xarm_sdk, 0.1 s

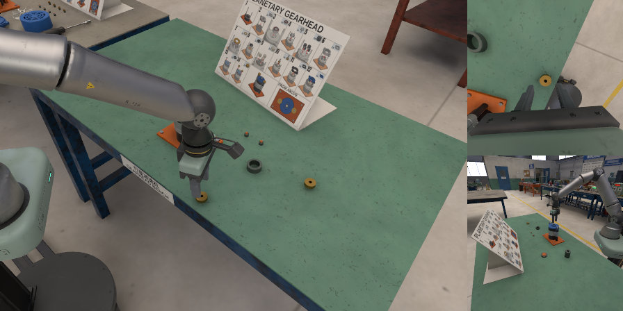R 540 -94 880, 0 1 -100, -49 -87 0, 46. Base. Camera 477 -624 1509, 18 68 -71, 97 -23 3
arm.set_servo_cartesian([540.1, -93.8, 879.9, -179.7, 0.2, -29.2])
arm.set_gripper_position(352)
base.move(0.0, 0.0, 0.0)

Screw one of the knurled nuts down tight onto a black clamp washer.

arm.set_servo_cartesian([541.0, -95.9, 864.1, -179.8, -0.1, -29.3])
base.move(-0.1, 0.0, 0.0)
